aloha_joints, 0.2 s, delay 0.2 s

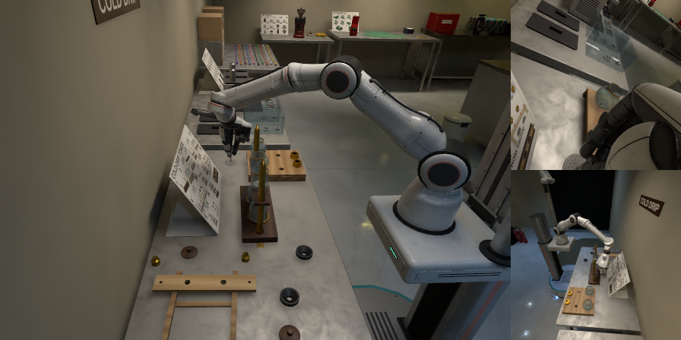R joints 30 52 64 -63 76 80, 632 -477 200, 1 -1 -100, -37 -93 0, 1, tips 21 54 176, 33 76 178, 9 77 178, -14 59 81, -31 59 73. Torso joints 553. Base. Camera 618 702 840, -7 -85 -53, -100 6 3
[0.521, 0.911, 1.118, -1.096, 1.318, 1.398, 0.01, 0.021, 0.054, 0.176, 0.033, 0.076, 0.178, 0.009, 0.077, 0.178, -0.014, 0.059, 0.081, -0.031, 0.059, 0.073, 0.553, 0.000, 0.000, 0.000]

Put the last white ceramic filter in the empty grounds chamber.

[0.470, 0.855, 1.044, -1.149, 1.621, 1.355, 0.00, 0.021, 0.063, 0.173, 0.032, 0.072, 0.176, 0.009, 0.072, 0.175, -0.014, 0.062, 0.079, -0.030, 0.059, 0.073, 0.553, 0.000, 0.000, 0.000]
